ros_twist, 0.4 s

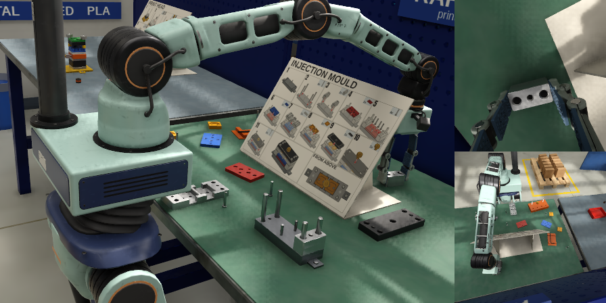R 712 -88 32, 0 1 -100, -98 20 0, 57. Base. Camera -319 -814 548, 52 76 -39, 84 -54 8

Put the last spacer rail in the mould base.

twist: {linear: {x: 0.001, y: -0.026, z: 0.089}, angular: {x: 0.00, y: 0.00, z: 0.02}}
gripper: {position: 0.048}
cmd_vel: {linear: {x: 0.000, y: 0.000}, angular: {z: 0.000}}
